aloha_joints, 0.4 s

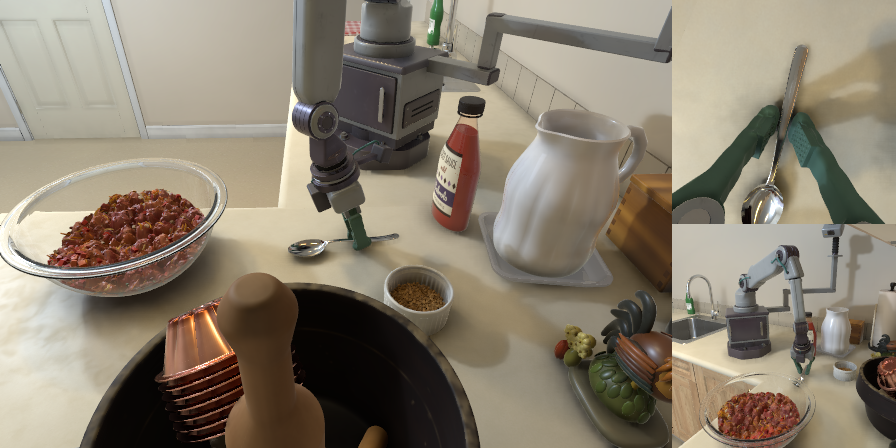R joints -24 64 105 35 26 21, 308 197 17, -26 16 -95, 51 86 0, 12. Camera 732 530 432, -60 -54 -59, -67 74 1
[-0.420, 1.121, 1.830, 0.619, 0.448, 0.359, 0.12]

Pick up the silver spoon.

[-0.420, 1.106, 1.839, 0.611, 0.454, 0.368, 0.00]
